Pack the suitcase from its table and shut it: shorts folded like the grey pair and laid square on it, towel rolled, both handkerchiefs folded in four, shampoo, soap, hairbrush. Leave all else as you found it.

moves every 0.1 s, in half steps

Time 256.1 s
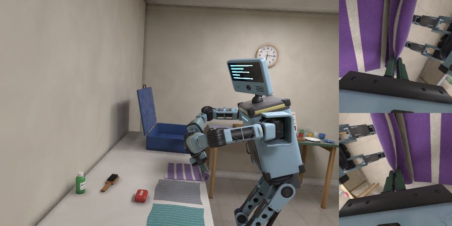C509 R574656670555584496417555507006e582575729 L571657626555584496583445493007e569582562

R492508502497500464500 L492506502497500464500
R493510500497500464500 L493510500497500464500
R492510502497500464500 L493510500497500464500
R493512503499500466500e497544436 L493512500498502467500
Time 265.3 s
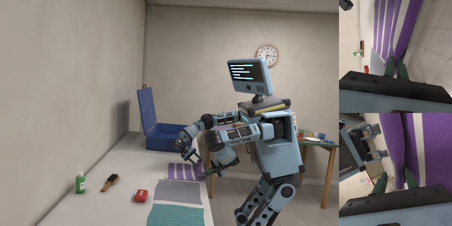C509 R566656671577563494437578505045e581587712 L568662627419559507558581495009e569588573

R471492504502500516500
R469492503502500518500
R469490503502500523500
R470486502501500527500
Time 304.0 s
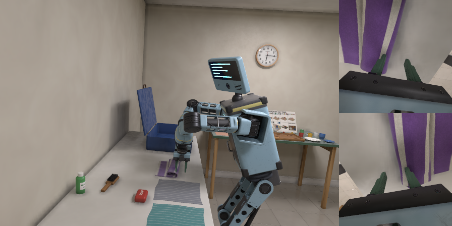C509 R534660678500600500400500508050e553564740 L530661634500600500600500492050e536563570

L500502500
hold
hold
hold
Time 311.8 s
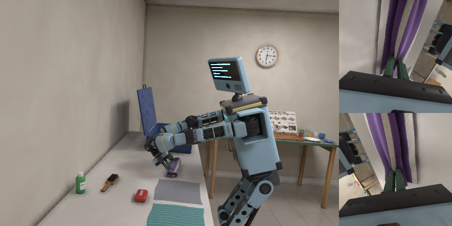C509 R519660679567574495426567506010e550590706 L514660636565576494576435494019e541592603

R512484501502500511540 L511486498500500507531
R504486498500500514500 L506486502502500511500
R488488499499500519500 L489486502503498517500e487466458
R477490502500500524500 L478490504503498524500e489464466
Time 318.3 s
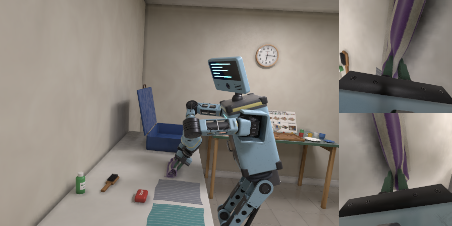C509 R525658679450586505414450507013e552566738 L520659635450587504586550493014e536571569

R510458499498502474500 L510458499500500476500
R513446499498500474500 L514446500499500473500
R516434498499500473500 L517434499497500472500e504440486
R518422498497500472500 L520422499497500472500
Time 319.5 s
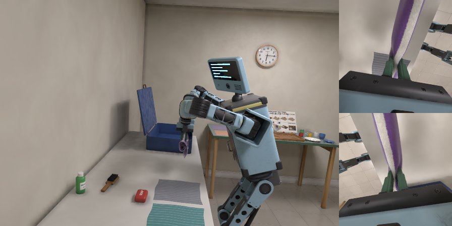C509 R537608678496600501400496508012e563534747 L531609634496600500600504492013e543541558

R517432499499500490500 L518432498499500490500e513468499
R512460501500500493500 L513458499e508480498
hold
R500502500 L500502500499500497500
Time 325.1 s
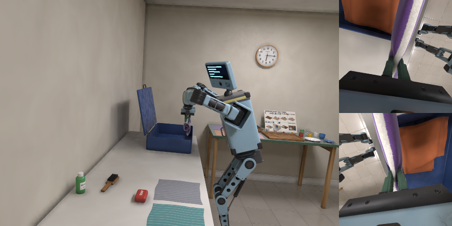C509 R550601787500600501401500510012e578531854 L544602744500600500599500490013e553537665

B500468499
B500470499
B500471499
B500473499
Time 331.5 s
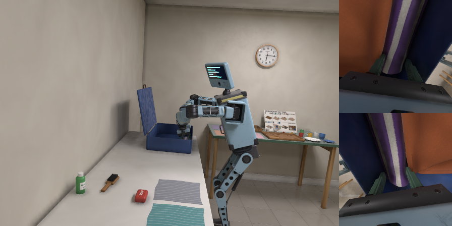C509 R552650817523597497403523511055e570562880 L547651773523597498597477489055e549568705

R490452501502500508500 L491452499501500510500
R490450501501500510500 L490450501501500510500
R489450502499500512500 L489448502501500510500e503460492
R484444502501500513500 L486444503502500511500e506456492
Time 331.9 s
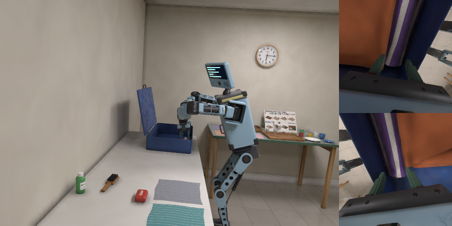C509 R550639817515599498402516511055e572554882 L544640774516599498598484489055e549560703

R483442501503500514500 L484442502503500514500
R480438501503500514500 L482440502502500516500
R479438503502500516500 L480440501502500516500
R479440503502500516500 L477440502502500516500
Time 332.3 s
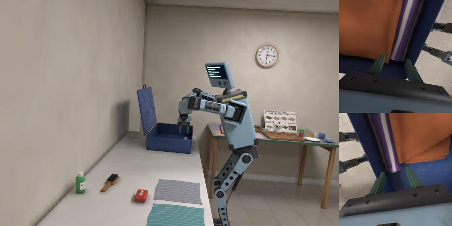C509 R546626817504600499401504511055e575546883 L540627774504600500599496489055e551551700

R487464501501500510500 L487462501501500510500
R496488499
hold
hold
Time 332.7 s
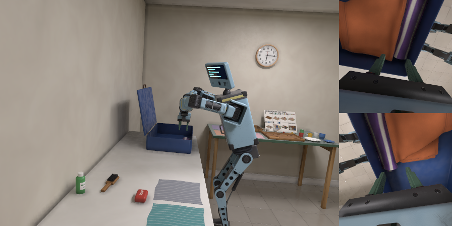C509 R544621817500600499401500511055e576543884 L539622774500600500599500489055e552548700

hold
L500500500
hold
B500502500
B500504500
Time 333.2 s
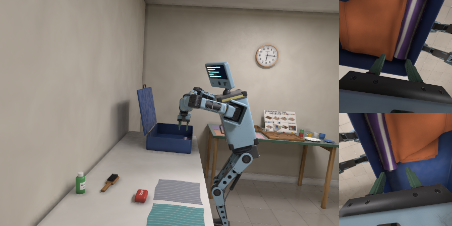C509 R544621817500600499401500511055e576543884 L539622774500600500599500489055e552548699

B500505500
B500507500
B499508500
B499510500
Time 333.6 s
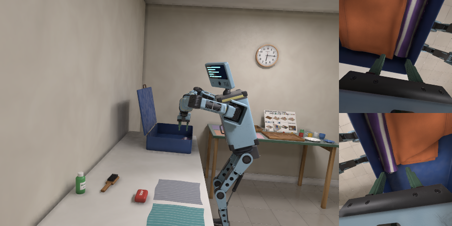C509 R544621814500600499401500511055e576543881 L538622771500600500599500489055e552548697

B500512500
B500514500
L498500499 B499515500
B499516501
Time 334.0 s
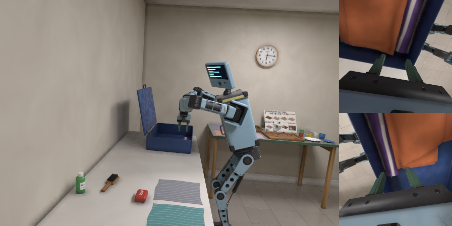C509 R543621808500600499401500511055e575543875 L538622764500600500599500489055e551548691

B499518501
B499520500
B499522500
B499523500
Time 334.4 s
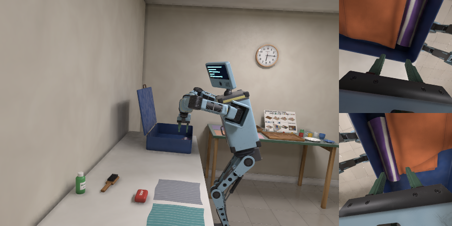C509 R543621800500600499401500511055e575543866 L537622756500600500599500489055e551548682

B499524500
B499525500
B499527501
B499528501
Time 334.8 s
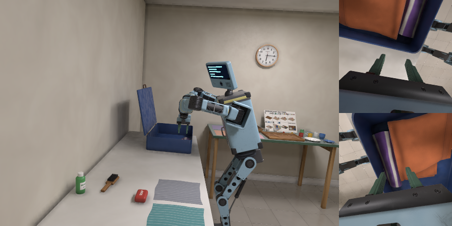C509 R542621787500600499401500511055e574543855 L536622744500600500599500489055e550548671

B499530500
B499531500
B499532500
B499532500
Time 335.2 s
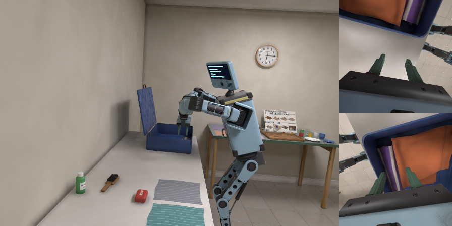C509 R541621773500600499401500511055e572543842 L535622730500600500599500489055e549548657

B498534500
B498534501
B499536501
L500500500 B499537501
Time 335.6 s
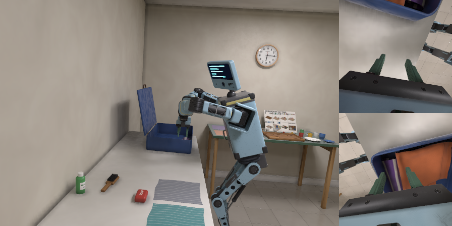C509 R539621758500600499401500510055e571543826 L534622714500600500599500490055e548548642

B498537500
B498537500
B499538500
B499539501
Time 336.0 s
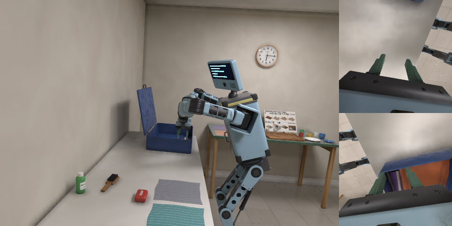C509 R538621743500600499401500510055e570543810 L533622700500600500599500490055e547548626

B498540501
B498540500
B498540500
B498540500
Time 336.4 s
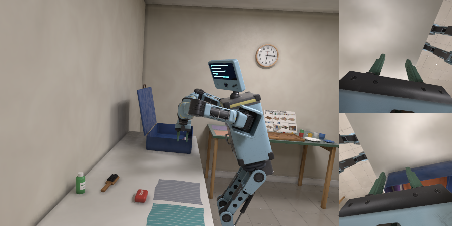C509 R537621725500600500401500510055e568543792 L532622682500600500599500490055e546548608

B499540501
B499540501
R500500500 B498541501
B498541500
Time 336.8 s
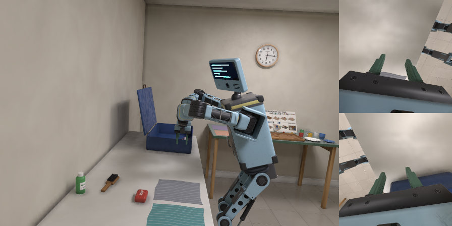C509 R535621705500600500400500510055e567543774 L530622662500600500600500490055e545548590

B498541500
B498540500
B499539501
B499540501
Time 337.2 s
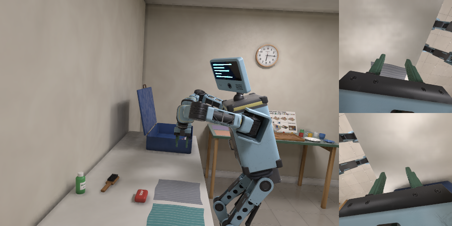C509 R534621687500600500400500510055e566543756 L529622644500600500600500490055e543548572

B498540500
B498539500
B498538500
B499538501
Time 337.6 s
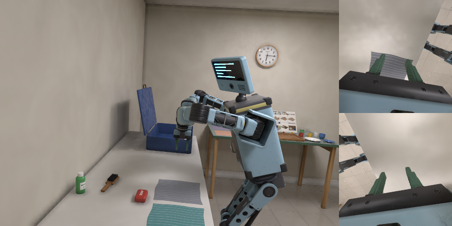C509 R533621672500600500400500510055e564543739 L528622629500600500600500490055e542548555

B499537501
B499535500
B498535500
B498534500
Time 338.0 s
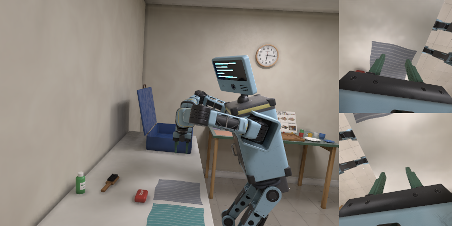C509 R532621654500600500400500510055e563543723 L527622611500600500600500490055e541548539

B498534501
B499533501
B499532500
B499531500
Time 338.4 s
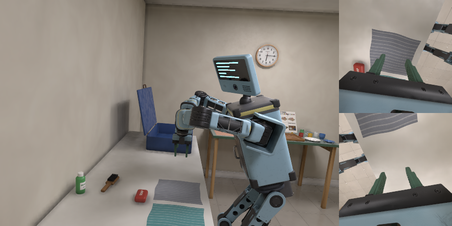C509 R531621640500600500400500510055e562543708 L526622597500600500600500490055e540548524

B499529500
B499527500
B499527500
B499525501
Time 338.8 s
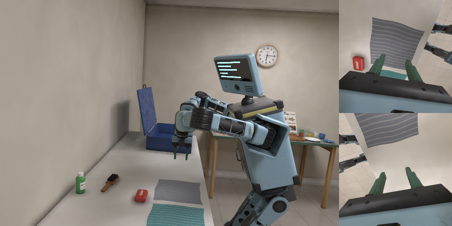C509 R530621628500600499400500510055e561543696 L525622585500600500600500490055e540548512

B499524501
B499523500
B499521500
B499519500
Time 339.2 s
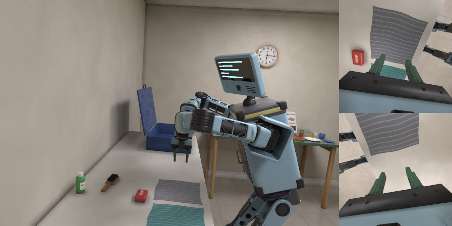C509 R529621618500600500400500509055e560543686 L525622575500600500600500491055e539548502

B499518500
B499517500
B499515500
B500513500
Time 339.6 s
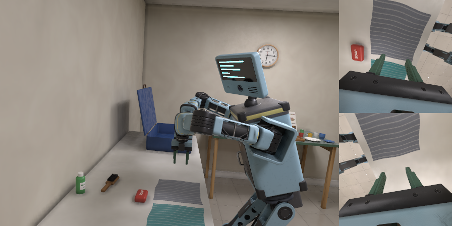C509 R529621611500600500400500509055e560543679 L524622567500600500600500491055e539548494

B500511501
B500509501
B500508500
B499507500
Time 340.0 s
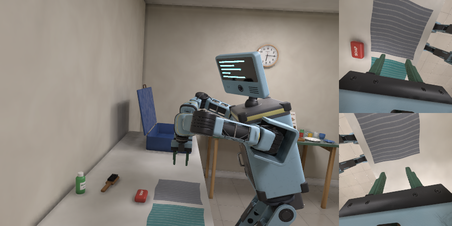C509 R529621607500600500400500509055e559543674 L524622564500600500600500491055e538548490

B499505500
hold
B500501500
hold
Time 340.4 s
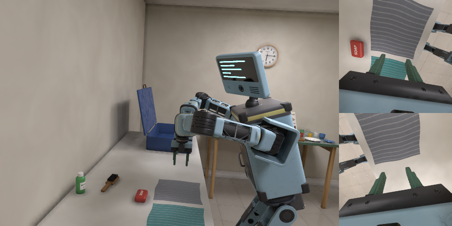C509 R529621606500600499400500509055e559543673 L524622563500600500600500491055e539548488

hold
hold
R471530500500500500485 L469530489500500500485
R440562500501500498500 L437562479
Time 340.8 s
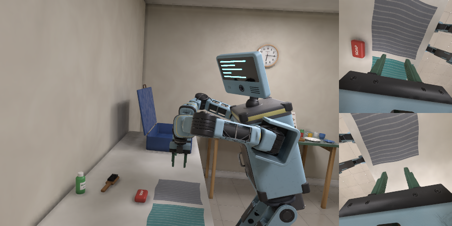C509 R525626606500600500400500509040e558544672 L520626561500600500600500491044e538550488

R431574499 L427574475499500497500
R435566500 L433566477
R444562501500500500500 L444562479500500500500e493536510
R454560500 L451560484500500500500e494534516
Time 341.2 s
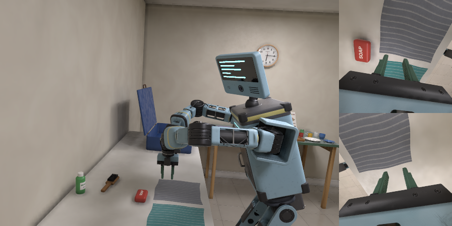C509 R511640606502600500400502509040e553556665 L506641556502600500600498491040e536560489

R458558501 L456556487e494534516
R463554502 L462554489
R473552501500500500500 L471552493
R476544500 L476546493
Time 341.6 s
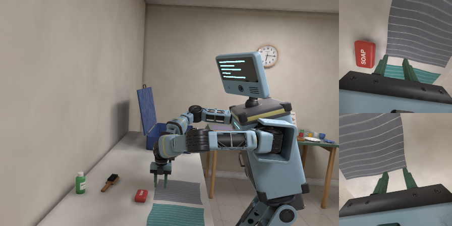C509 R504652606502600500400502509040e550565659 L498652554502600500600498491040e535568493

R480544501 L480544494
R482544502 L483542496
R487540501 L487540498
R492534502 L491536499
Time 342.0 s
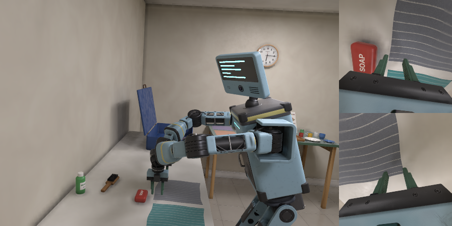C509 R500661606502600500400502509040e549572655 L495662554502600500600498491040e535575496

R497520501 L496520499
hold
hold
R500500500 L500500500
R500502500
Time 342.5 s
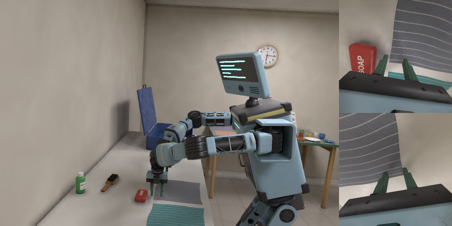C509 R500662606502600500400502509040e549574654 L494663553501600500600499491040e535577496

R497506501 L500506500
R497510501 L501510503
R497512501 L501512503
R498512503 L499510502e499500509
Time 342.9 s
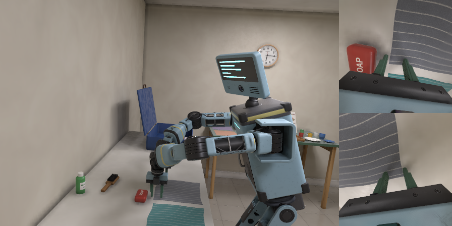C509 R500664606502600500400502509040e549576654 L494665554502600500600498490040e535578497

R498512503 L500512500
R496510502 L499510502
R499508502 L500508500
hold
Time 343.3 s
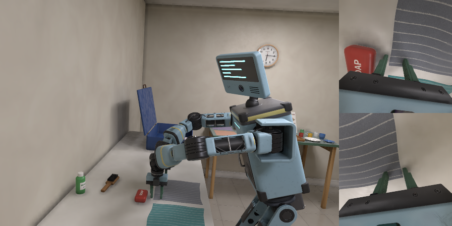C509 R499666607502600500400502509040e549577653 L494667554501600500600499491040e535578498

hold
R500504500500500500480 L500504500500500500480
hold
hold
hold
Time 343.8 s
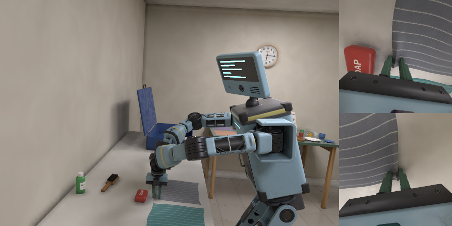C509 R499666606502600500400502510020e549577653 L494666554502600500600498491020e535578498

hold
R499506502500500500490 L500504500500500500490
R499506502500500500490 L498504499500500500490
R499506502500500500495 L498506499500500500495
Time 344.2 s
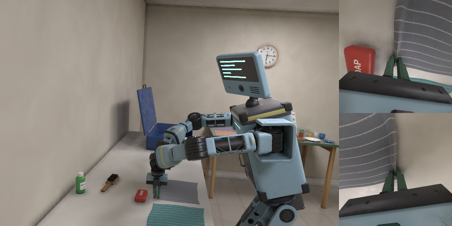C509 R499666606502600499400502510010e549577653 L494666554502600500600498491011e535578498

R499506502500500500495 L500504500500500500495
R500506500
hold
hold
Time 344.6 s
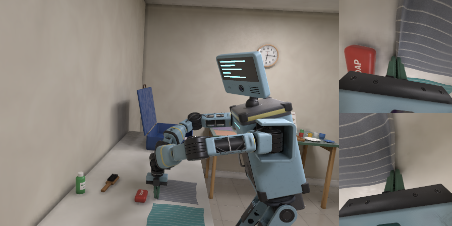C509 R499666607502600500400502510002e549577653 L494666554501600500600499491002e535578498

hold
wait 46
R504496501501500503500 L504496498501500503500
R511486502502498508500 L509486497500500507500
R516476501501500510500e502464523 L517478497501500510500
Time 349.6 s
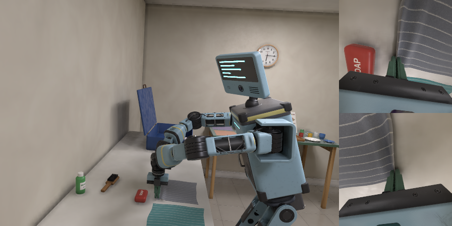C509 R500665607499600500400499509002e549575655 L495665554499600500600501491002e535576496

R523472498501500510500 L524474497501500510500
R531470497501500513500 L532470495499500512500
R538466497500500514500 L539466495501500513500
R544468496502500516500 L545468494502500516500
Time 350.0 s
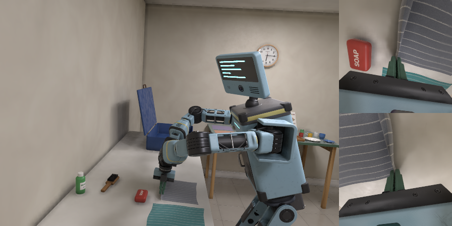C509 R507658606489599500401489509002e551566661 L502659553490599501599510491002e536570489

R549474495503500514500 L549474495502500516500e507466471
R548482493501500513500 L547484495500500514500
R541490493501500513500 L541490496501500513500
R537496496502500511500 L539494495501500510500
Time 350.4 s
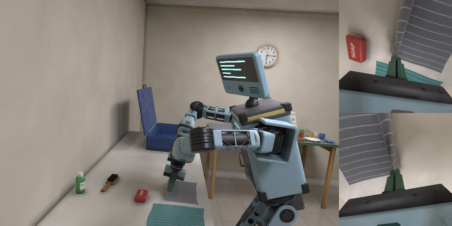C509 R517654605478598502403478509002e552559665 L512654552478598502597522491002e538564483

R537498496501500510500e502486501 L538498494501500510500
R539498495501500510500 L538500497499500512500
R542500495501500513500 L544500496501500513500
R549508495502500516500 L550508493500500514500
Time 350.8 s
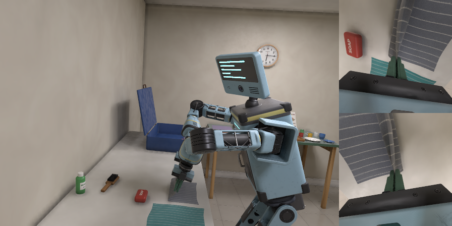C509 R525653604470595503405470509002e553557665 L521654551470595503595530491002e539565481

R557516495503500517500 L556516492501500517500
R559524494503500517500 L559524494501500517500e498530506
R555526493502500518500 L554526495501500517500e498536513
R548526493502500516500 L547528495500500514500e497540515
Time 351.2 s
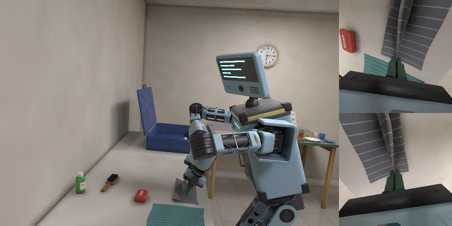C509 R538657603457590504410457508002e551563663 L533658549458590504590543491002e539571482

R539526495502500511500 L539526495501500513500e498540513
R534526496502500508500 L534524496501500510500
R527520496500500507500 L528520497500500507500e505542503
R516514498499500504500 L518516498
